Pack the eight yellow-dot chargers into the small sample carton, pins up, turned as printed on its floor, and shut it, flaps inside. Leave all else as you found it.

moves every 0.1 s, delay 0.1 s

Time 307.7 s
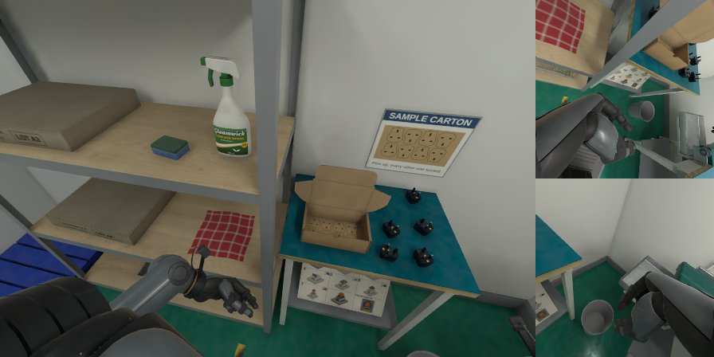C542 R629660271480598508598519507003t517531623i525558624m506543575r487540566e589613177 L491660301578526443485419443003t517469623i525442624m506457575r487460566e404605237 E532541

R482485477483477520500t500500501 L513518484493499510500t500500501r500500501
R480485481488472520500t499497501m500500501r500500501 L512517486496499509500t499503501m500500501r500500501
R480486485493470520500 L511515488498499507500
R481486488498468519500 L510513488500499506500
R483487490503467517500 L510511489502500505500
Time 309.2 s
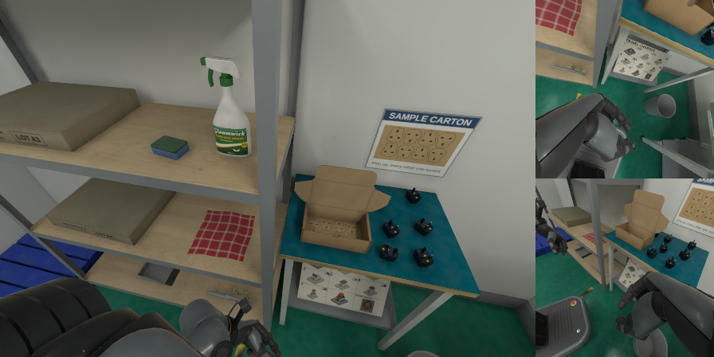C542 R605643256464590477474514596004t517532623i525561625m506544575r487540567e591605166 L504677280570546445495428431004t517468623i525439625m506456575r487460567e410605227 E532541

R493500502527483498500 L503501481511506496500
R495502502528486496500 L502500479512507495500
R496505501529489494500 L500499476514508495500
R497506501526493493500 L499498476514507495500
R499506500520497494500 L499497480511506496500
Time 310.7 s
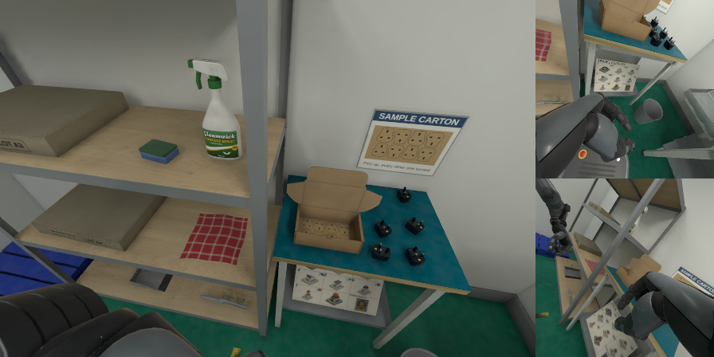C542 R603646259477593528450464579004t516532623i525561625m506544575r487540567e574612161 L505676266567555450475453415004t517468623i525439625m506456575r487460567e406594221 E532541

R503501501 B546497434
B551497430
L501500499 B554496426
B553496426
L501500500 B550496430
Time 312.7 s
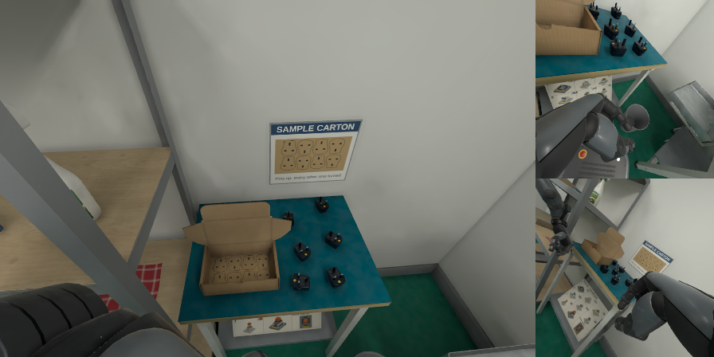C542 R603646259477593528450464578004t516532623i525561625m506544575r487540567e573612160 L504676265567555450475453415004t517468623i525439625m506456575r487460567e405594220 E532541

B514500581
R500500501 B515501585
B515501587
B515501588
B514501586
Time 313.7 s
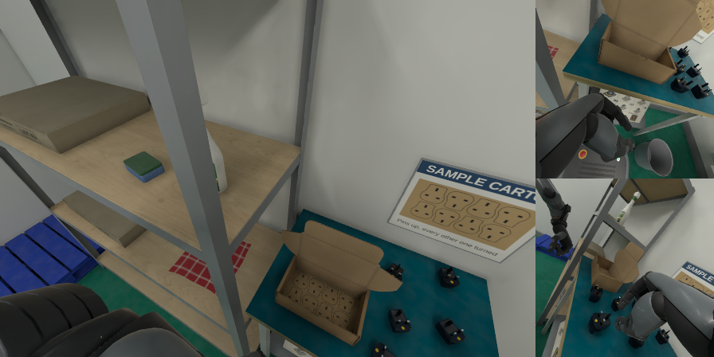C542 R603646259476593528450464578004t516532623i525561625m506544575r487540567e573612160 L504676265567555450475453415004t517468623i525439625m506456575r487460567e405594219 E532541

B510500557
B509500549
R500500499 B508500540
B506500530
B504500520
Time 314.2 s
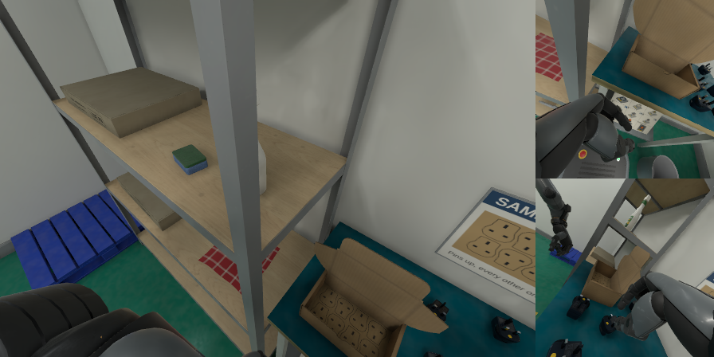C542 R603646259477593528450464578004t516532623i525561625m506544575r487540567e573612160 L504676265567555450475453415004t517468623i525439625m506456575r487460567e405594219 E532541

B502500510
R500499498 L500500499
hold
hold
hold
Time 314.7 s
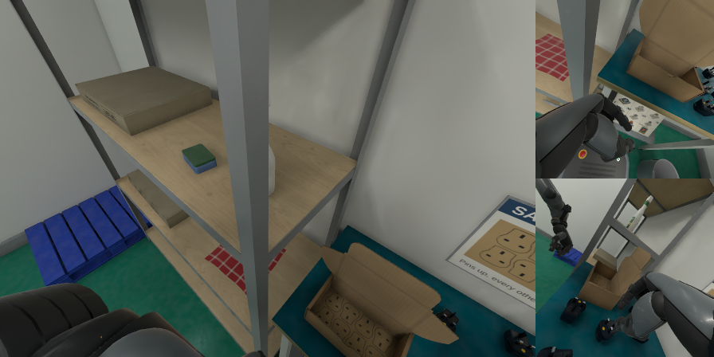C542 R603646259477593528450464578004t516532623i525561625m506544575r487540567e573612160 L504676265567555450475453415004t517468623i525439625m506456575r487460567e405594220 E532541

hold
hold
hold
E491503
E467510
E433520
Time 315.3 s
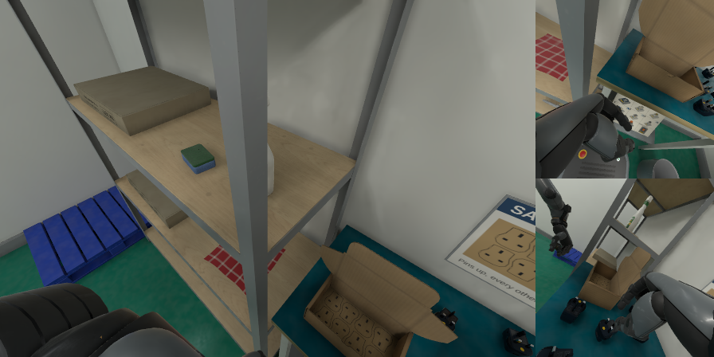C542 R602646261476593528448464578004t516532623i525561625m506544575r487540567e574612161 L504676265568555451477453415004t517468623i525439625m506456575r487460567e405594218 E531542

E399531
E375538
E364541
E370539
E390533
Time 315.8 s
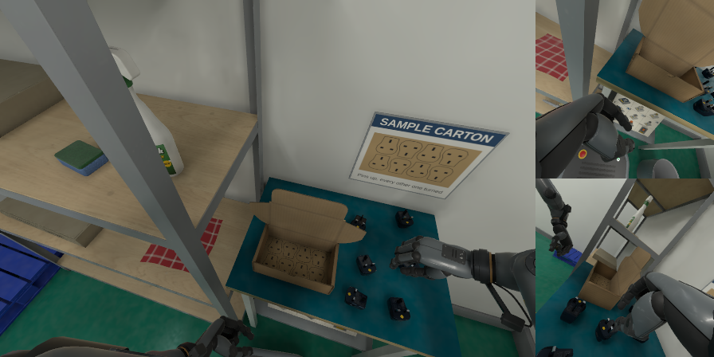C552 R568642312465593511415464538004t516532623i525561625m506544575r487540567e598608213 L483672263583555495526453416004t517468623i525439625m506456575r487460567e425590170 E499551

E424523
hold
hold
hold
hold
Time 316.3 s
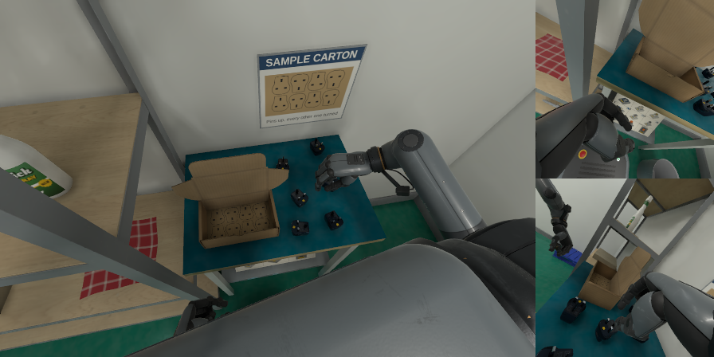C558 R537640331463593498407464508004t516532623i525561625m506544575r487540567e598606248 L472670257580555523552453429004t517468623i525439625m506456575r487460567e448588150 E479557

hold
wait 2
R500491523511491501500
R500482547523482502500
R500479558527478503500
R500480557527478502500
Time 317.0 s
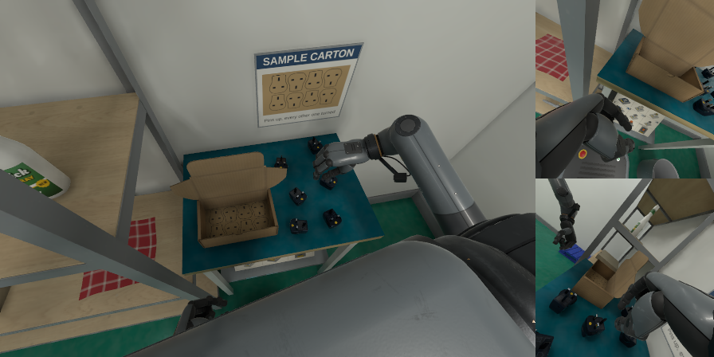C558 R537635345460591512409463484004t516532623i525561625m506544575r487540567e597607264 L472670257580555523553453429004t517468623i525439625m506456575r487460567e449588150 E479557

R501480554526479502500
R501481548524481502500
R500488530515488501500
R500495511506495500500
R500499501502499500500
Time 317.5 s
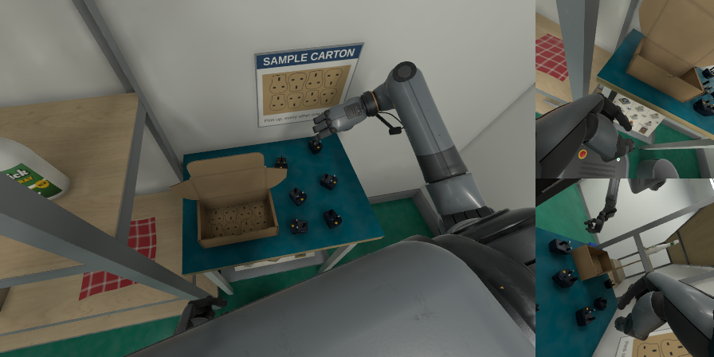C558 R537626368451582530421473445004t516532623i525561625m506544575r487540567e592603284 L472670256580555523553453429004t517468623i525439625m506456575r487460567e449588150 E479557

hold
hold
hold
hold
R489501505502515502500
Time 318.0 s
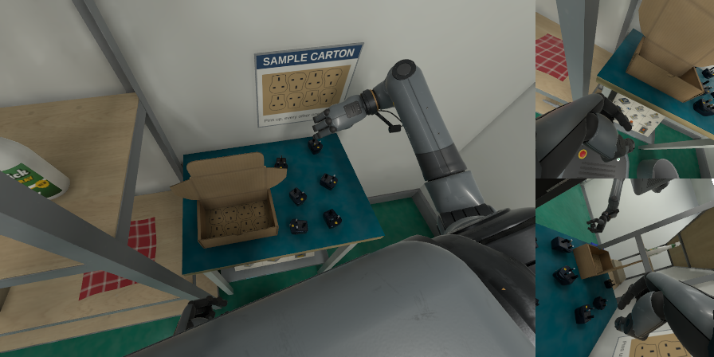C558 R537626368450581531422474444004t516532623i525561625m506544575r487540567e592603284 L472670257580555523553453429004t517468623i525439625m506456575r487460567e449588150 E479557

R478501508504529505500
R474501508505535506500
R474501509505536506500
R475505510505536507500e472525459
R477511509505536507500e458527459
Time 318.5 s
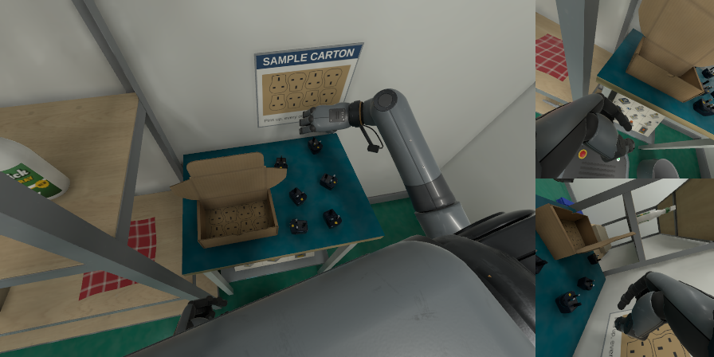C558 R526627374468575558406469489004t516532623i525561625m506544575r487540567e585615265 L472670257580555523553453429004t517468623i525439625m506456575r487460567e449588150 E479557

R480516508506536507500
R483517506506533506500e441520463
R488510503504521503500e462510478
R494503500502509501500e488503491
Re502500498
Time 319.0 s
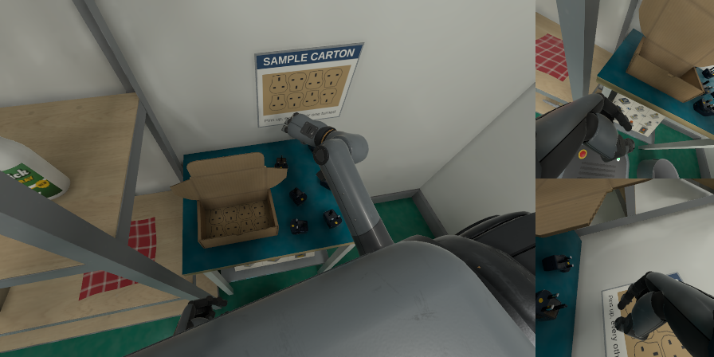C558 R519634378495568573415459533004t516532623i525561625m506544575r487540567e565623252 L473670257580555523553453429004t517468623i525439625m506456575r487460567e449588150 E479557

R501501501
Re504499501
hold
hold
hold
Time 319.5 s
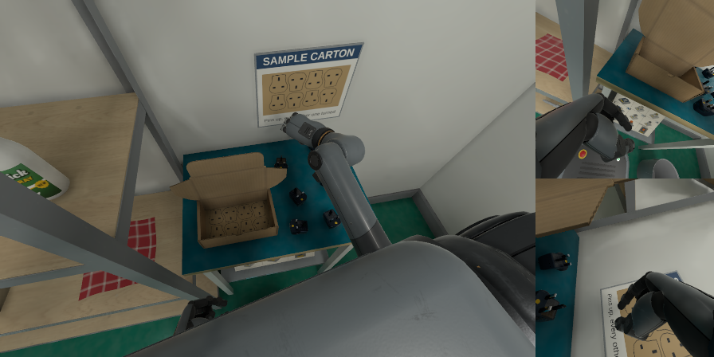C558 R519634377496568573415459534004t516532623i525561625m506544575r487540567e566622252 L472670257580555523553453429004t517468623i525439625m506456575r487460567e449588150 E479557

hold
R495513497e508498498
R490527493e509498495
R489533492500499500500e502499493
R489533492e498500494
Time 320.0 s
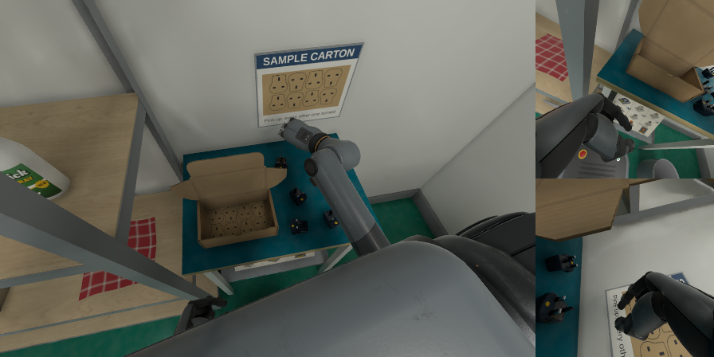C558 R516641376496568573415459534004t516532623i525561625m506544575r487540567e568622250 L472670257580555523553453429004t517468623i525439625m506456575r487460567e449588150 E479557

R488533493e502499497
R489531493500499500500
R493526495
R496519497
R498512499
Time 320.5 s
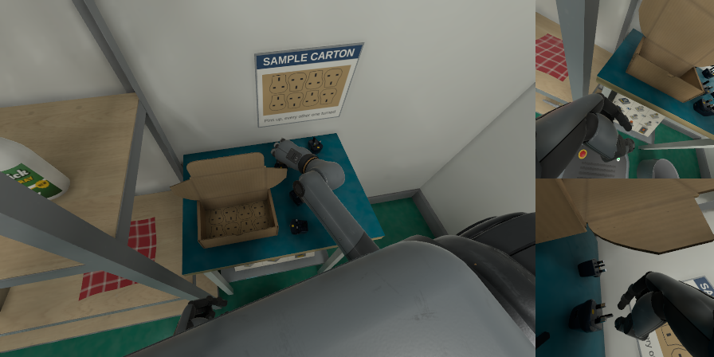C558 R511657372495568573415459532004t516532623i525561625m506544575r487540567e568622249 L472670257580555523553453429004t517468623i525439625m506456575r487460567e449588150 E479557

R499507500
R500504500
hold
hold
R500501501t501505500i500495500
R499502502
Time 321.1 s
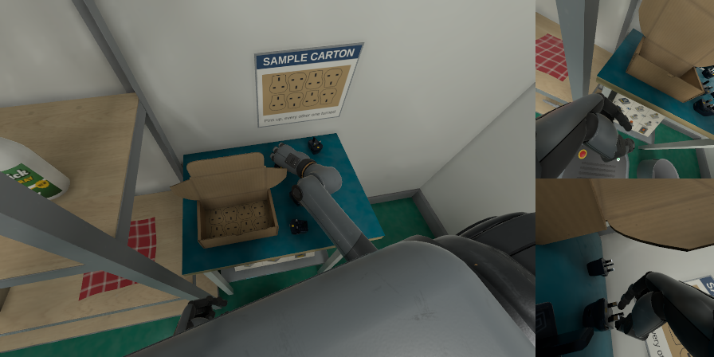C558 R511660372495568573415459532004t516532623i525561625m506544575r487540567e568622250 L472670257580555523553453429004t517468623i525439625m506456575r487460567e449588150 E479557

Rt500505500
Rt500504500i500495500
Rt500504500i500495500
Rt500504500i499495500
Rt500502499i500497499
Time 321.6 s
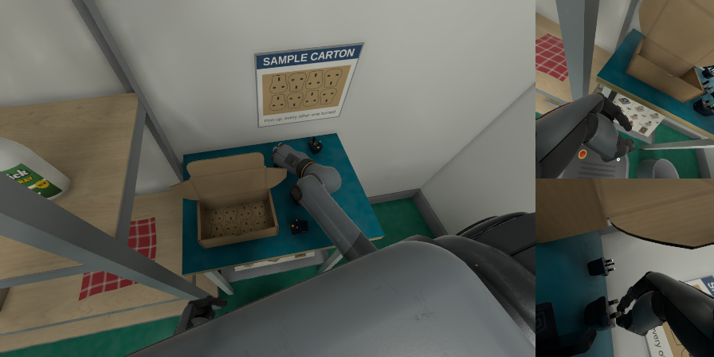C558 R510660373495568573415459532000t517538624i524555626m506544575r487540567e568622250 L472670257580555523553453429004t517468623i525439625m506456575r487460567e449588150 E479557

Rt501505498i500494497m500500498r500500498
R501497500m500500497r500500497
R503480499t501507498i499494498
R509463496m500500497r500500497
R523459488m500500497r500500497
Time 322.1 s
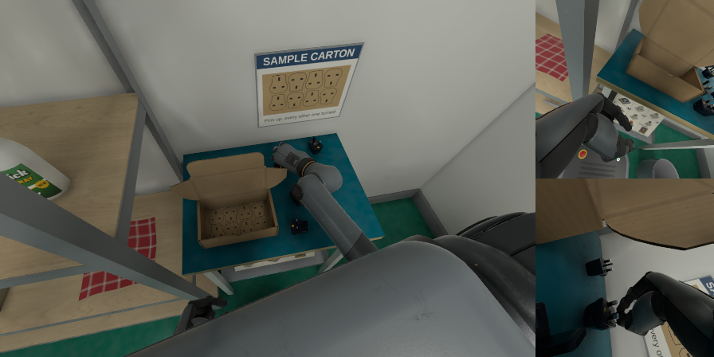C558 R511655372495568573415459532000t516539623i524553625m506544572r487540564e569621248 L472670256580555523553453429004t517468623i525439625m506456575r487460567e449588150 E479557

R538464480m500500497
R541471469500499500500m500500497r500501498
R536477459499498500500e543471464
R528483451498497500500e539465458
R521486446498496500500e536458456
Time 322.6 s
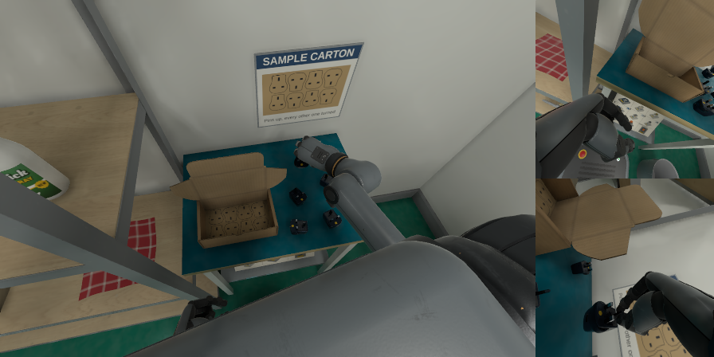C558 R529639357494569572414459531000t516539623i524553625m506544568r487541561e590608232 L472670257580555523553453429004t517468623i525439625m506456575r487460567e448588150 E479557

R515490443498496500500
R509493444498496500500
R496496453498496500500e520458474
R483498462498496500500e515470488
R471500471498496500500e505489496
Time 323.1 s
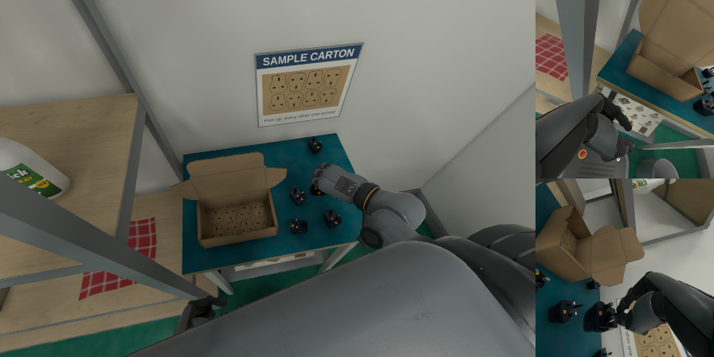C558 R533634329489571569412461527000t516539623i524553625m506544568r487541561e603586215 L472670257580555523553453429004t517468623i525439625m506456575r487460567e448588150 E479557

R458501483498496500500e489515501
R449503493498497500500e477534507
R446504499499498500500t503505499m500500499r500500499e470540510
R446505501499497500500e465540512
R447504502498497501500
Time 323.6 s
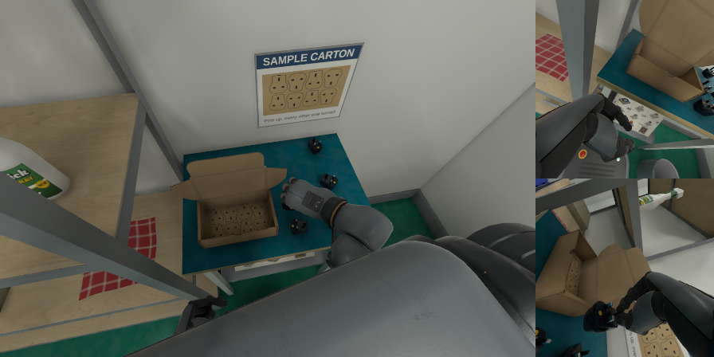C558 R512636322486573567411462523000t516539623i524553625m506544568r487541561e594598217 L472670257580555523553453429004t517468623i525439625m506456575r487460567e449588150 E479557

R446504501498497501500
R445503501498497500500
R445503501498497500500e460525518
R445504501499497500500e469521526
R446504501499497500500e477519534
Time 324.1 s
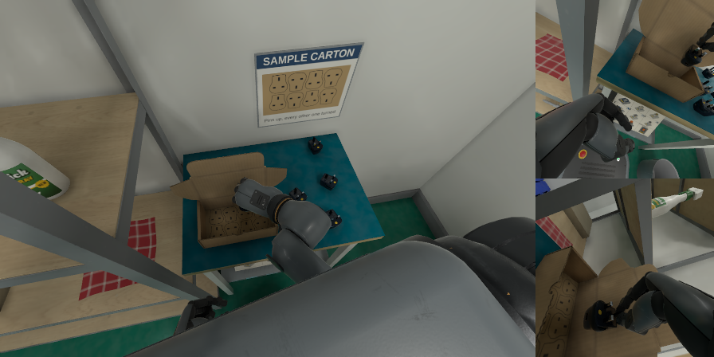C558 R479637323482575563409463519000t516539624i524553625m506544567r487541560e569617227 L472670257580555523553453429004t517468623i525439625m506456575r487460567e449588150 E479557

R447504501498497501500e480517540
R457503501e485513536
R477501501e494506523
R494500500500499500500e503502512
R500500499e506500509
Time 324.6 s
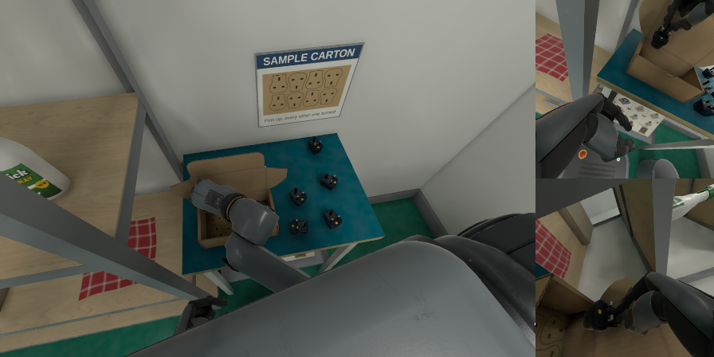C558 R459639323480577561409463517000t516539624i524553625m506544567r487541560e563622241 L473670256580555523553453429004t517468623i525439625m506456575r487460567e449588150 E479557

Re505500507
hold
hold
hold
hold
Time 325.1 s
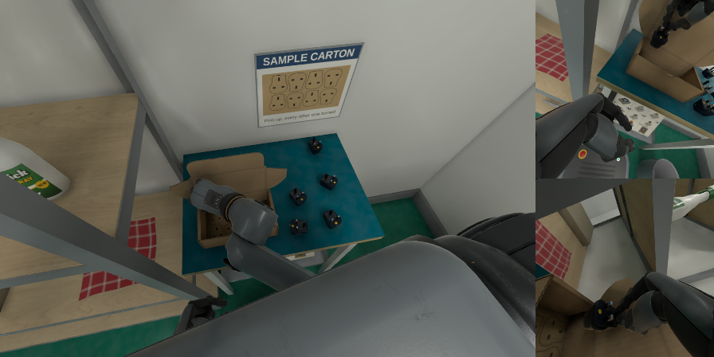C558 R459639323480576561409463517000t516539624i524553625m506544567r487541560e564622243 L472670257580555523553453429004t517468623i525439625m506456575r487460567e449588150 E479557

R499515501498500499500e505501511
R498530503496500498500e506501516
R499535505e501501509
R499530504498499500500e496501499
R499525502e495501497
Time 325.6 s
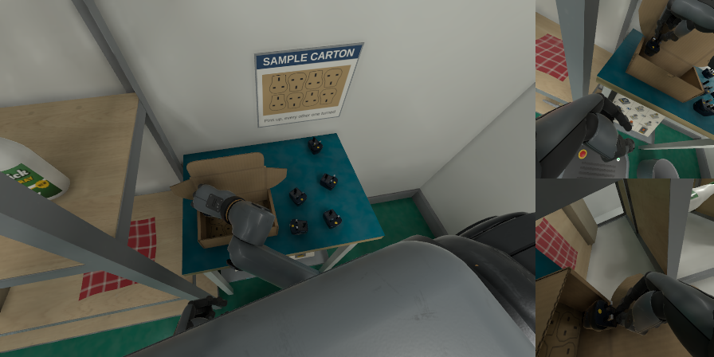C558 R458651324482579558408465518000t516539624i524553625m506544567r487541560e564622246 L472670256580555523553453429004t517468623i525439625m506456575r487460567e449588149 E479557

R499518502500500500500e498500502
R500514503e501500505
R500510502e502500505
Re501500503
Rt503505499i500495498m500500501
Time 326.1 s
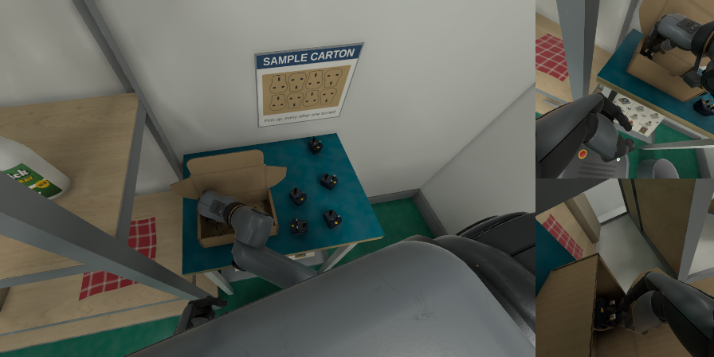C558 R458659325482579558408466518000t516539624i524553625m506544567r487541560e564623248 L472670257580555523553453429004t517468623i525439625m506456575r487460567e449588150 E479557

R500500500r500500501
hold
Rt502503499i500496499
Rt501501500i500498500r500500499
Rt500499500i500500499r500500499
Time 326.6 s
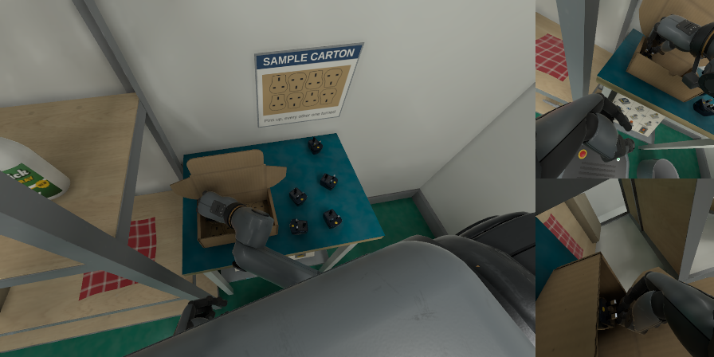C558 R458659325481579558408466518000t517539624i524554625m506544568r487541560e564623248 L472670257580555523553453429004t517468623i525439625m506456575r487460567e449588150 E479557

Rt500498500i500501500
Rt500498500i500502500
Rt500498500i500503500
Rt500495500i500505500m500500501r500500501
Ri500505500m500500504r500499503
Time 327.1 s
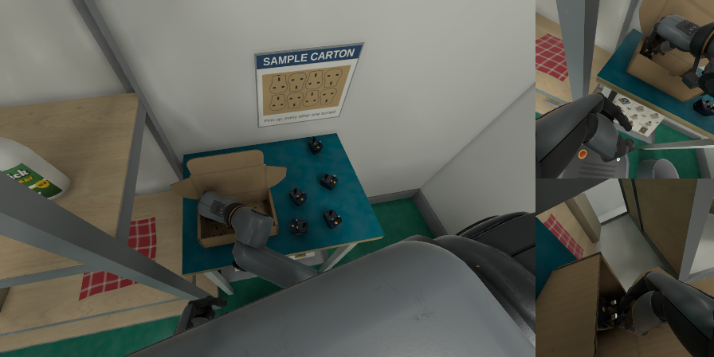C558 R458659325481579558408466518000t516536624i524556625m506544568r487541560e564623248 L472670257580555523553453429004t517468623i525439625m506456575r487460567e449588150 E479557

Rm500500505r500498505
Rm500500505r500498506
Rt501499500r500500505
Rm500500502r500501505
Rr500502504
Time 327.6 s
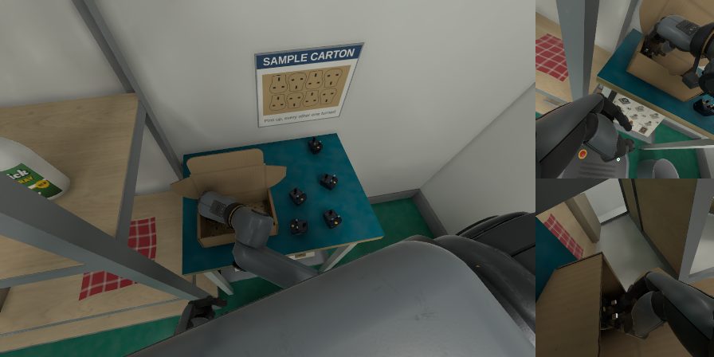C558 R458659325481579558408466518004t517532624i525561625m506544574r487539566e564623248 L472670257580555523553453429004t517468623i525439625m506456575r487460567e449588150 E479557

hold
hold
R501500500
R501499500
R501494499
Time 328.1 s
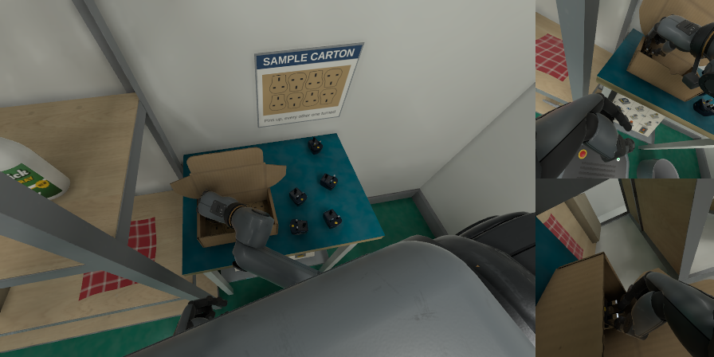C558 R458659325481579558408466518004t517532624i525561625m506544575r487541570e564623248 L472670257580555523553453429004t517468623i525439625m506456575r487460567e449588150 E479557

R501488499r500501499
R502480498
R506475497r500500499
R527480500500498500500r500500499
R551489504500495500500
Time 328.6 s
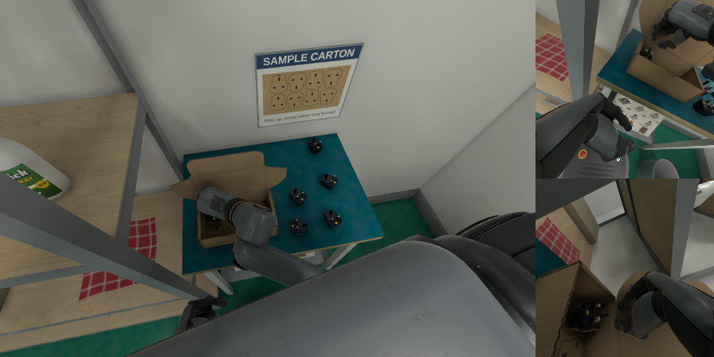C558 R463649324481579558408466517004t517532624i525561625m506544575r487541568e572621250 L473670257580555523553453429004t517468623i525439625m506456575r487460567e449588150 E479557

R564493507500494500500r500499498
R565493507500495501500
R564494507500495500500r500499499
R563495506500494500500
R562495507500494500500
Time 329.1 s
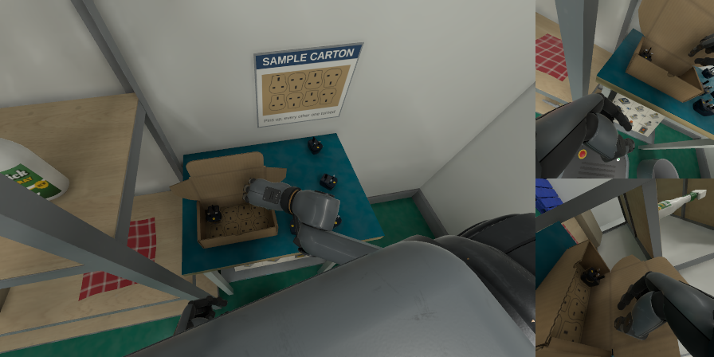C558 R497646328475579555407465507004t517532624i525561625m506544575r487540567e606599255 L472670257580555523553453429004t517468623i525439625m506456575r487460567e449588150 E479557

R563495510500494500500
R559495519501494500500
R551497530501494500500
R532499545500495500500
R511500555500495500500
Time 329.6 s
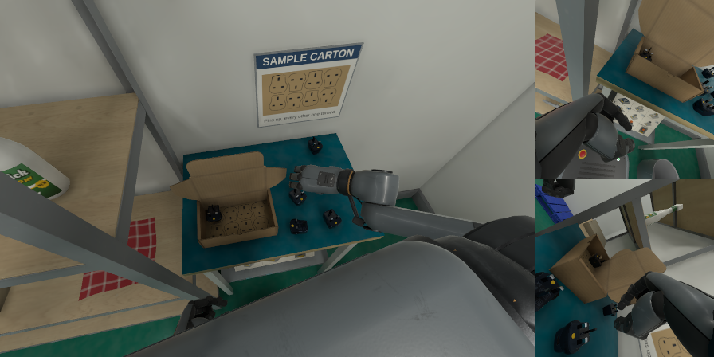C558 R524644338469579553407464498004t517532624i525561625m506544575r487540567e619575260 L472670257580555523553453429004t517468623i525439625m506456575r487460567e448588150 E479557

R485498553500493500500
R465497542500491499500
R452494528500491499500
R445492516500490500500
R443493509500490501500
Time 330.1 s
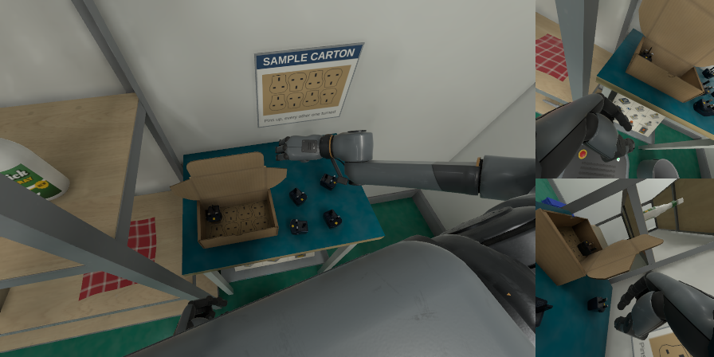C558 R507642360460579547408464482004t517532624i525561625m506544575r487540567e608572294 L472670256580555523553453429004t517468623i525439625m506456575r487460567e449588150 E479557

R443493508500490501500
R444493508500490500500
R448493508500491500500
R467495505500495500500
R487497501
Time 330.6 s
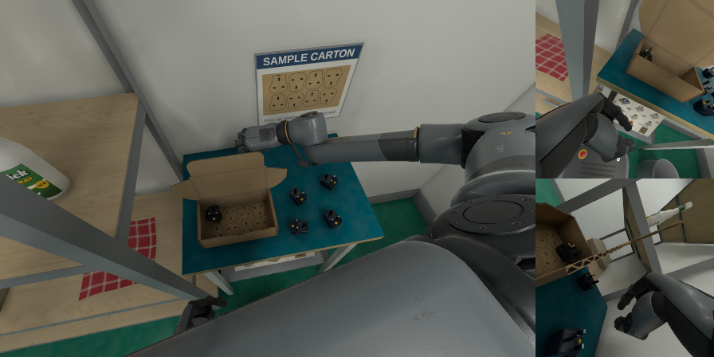C558 R480639364453579540412464468004t517532624i525561625m506544575r487540567e592573312 L473670256580555523553453429004t517468623i525439625m506456575r487460567e449588149 E479557

R499499499
hold
hold
R499500501500499500500
hold
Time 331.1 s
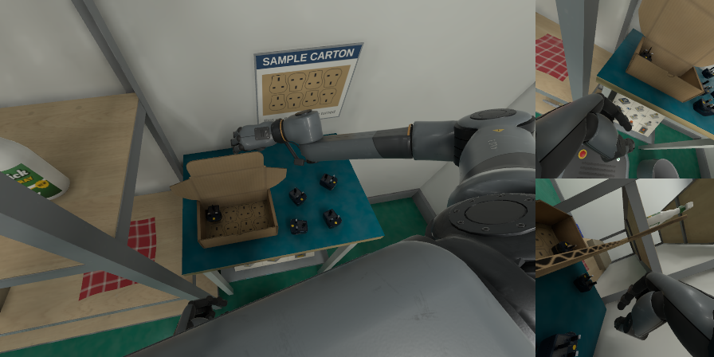C558 R479639364453579540412464468004t517532624i525561625m506544575r487540567e591573312 L472670257580555523553453429004t517468623i525439625m506456575r487460567e449588150 E479557

hold
hold
R508515501
R516531502500501500500
R519539502
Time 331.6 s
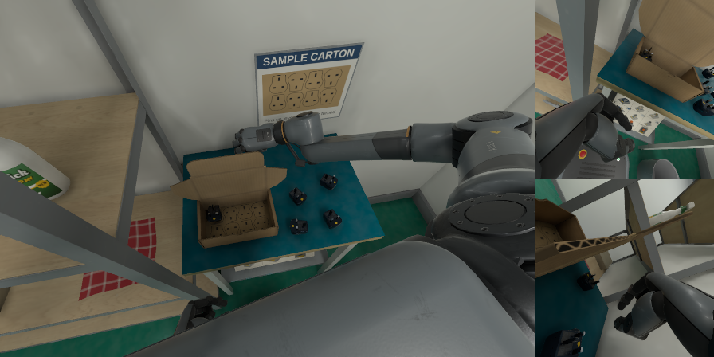C558 R483645365453579540412464468004t517532624i525561625m506544575r487540567e591577311 L472670257580555523553453429004t517468623i525439625m506456575r487460567e449588150 E479557

R518536502
R512528501
R506520500500501500500
R501512500
R500507500
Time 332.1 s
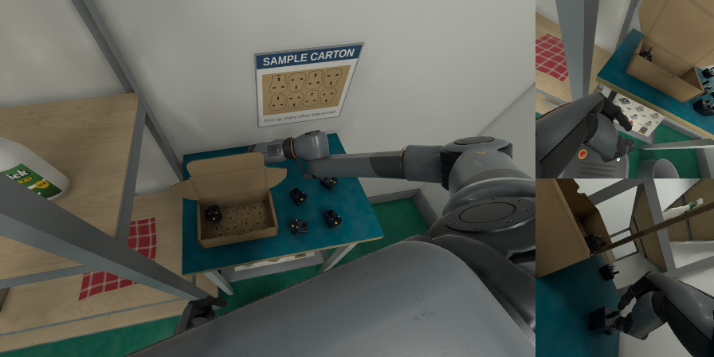C558 R488659365453579540412464469004t517532624i525561625m506544575r487540567e590585307 L472670257580555523553453429004t517468623i525439625m506456575r487460567e449588150 E479557

R500503500
hold
hold
Rt500504500i500495500
Rt500506500i500493500
Rt500506500i500493500
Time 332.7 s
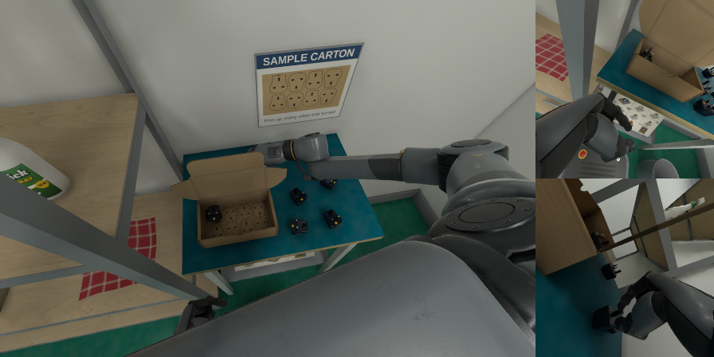C558 R488660365453579540412464469002t517533624i525559626m506544575r487540567e589585307 L472670257580555523553453429004t517468623i525439625m506456575r487460567e449588150 E479557

Rt500506500i500493499
Rt500506500
Rt500503499i500495498
Rt501506497i500493497m500500498r500500498
Rm500500497r500500497
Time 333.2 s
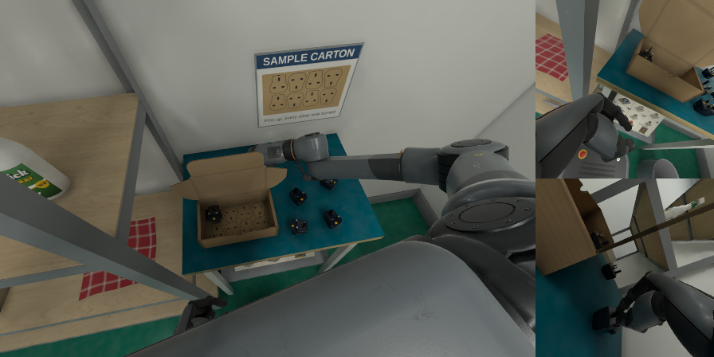C558 R488660365453579540412464469000t517538625i524554626m506544575r487540567e589585307 L472670257580555523553453429004t517468623i525439625m506456575r487460567e449588150 E479557

Rt501507498i499492498
R501497500m500500497r500500497
R504479500
R512462499501501500500m500500497r500500497
R531462497501503500500
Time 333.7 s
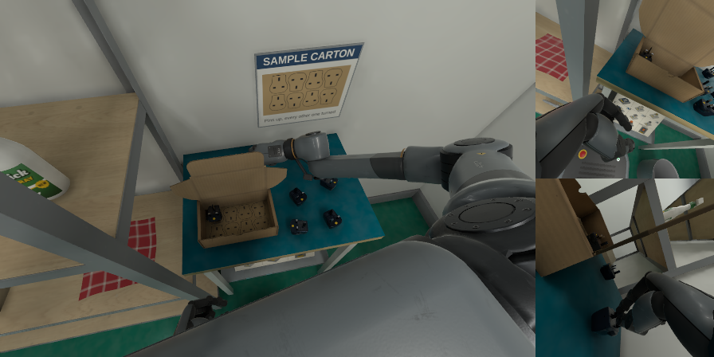C558 R489654365453579541412464469000t516537624i524551625m506544570r487540562e594580306 L472670256580555523553453429004t517468623i525439625m506456575r487460567e449588150 E479557

R549472495501505501500t502508498m500500497r500501498
R558478494501505501500
R561479494501505501500
R559480492501506501500
R556481489501506501500
